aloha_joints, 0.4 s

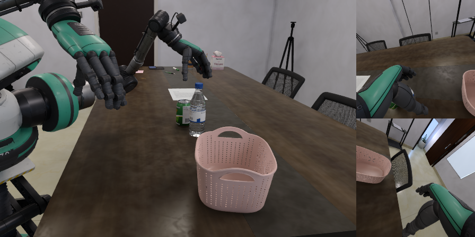R joints 154 14 -82 78 -90 99 -116, 563 30 308, 0 0 -100, 100 0 0, 96, tips 15 -12 123, 21 106 124, 4 106 125, -13 107 122, -28 104 102. L joints -18 92 90 102 66 -107 73, 501 525 266, 33 -12 -94, -39 -92 -2, 89, tips 15 5 125, 21 -98 126, 4 -99 126, -13 -99 122, -28 -99 105. Torso joints 48. Camera 969 -314 444, -51 79 -33, 84 55 2
[-0.319, 1.612, 1.566, 1.784, 1.145, -1.874, 1.279, 0.92, 0.015, 0.005, 0.125, 0.021, -0.098, 0.126, 0.004, -0.099, 0.126, -0.013, -0.099, 0.122, -0.028, -0.099, 0.105, 2.683, 0.247, -1.424, 1.365, -1.577, 1.726, -2.021, 1.00, 0.015, -0.012, 0.123, 0.021, 0.106, 0.124, 0.004, 0.106, 0.125, -0.013, 0.107, 0.122, -0.028, 0.104, 0.102, 0.048]

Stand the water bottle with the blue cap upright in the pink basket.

[-0.247, 1.489, 1.580, 1.714, 1.020, -1.896, 1.195, 0.92, 0.015, 0.005, 0.124, 0.021, -0.098, 0.126, 0.004, -0.099, 0.126, -0.012, -0.099, 0.122, -0.027, -0.098, 0.106, 2.683, 0.246, -1.424, 1.365, -1.577, 1.726, -2.021, 1.00, 0.015, -0.012, 0.123, 0.021, 0.106, 0.124, 0.004, 0.106, 0.125, -0.013, 0.107, 0.122, -0.028, 0.104, 0.102, 0.048]
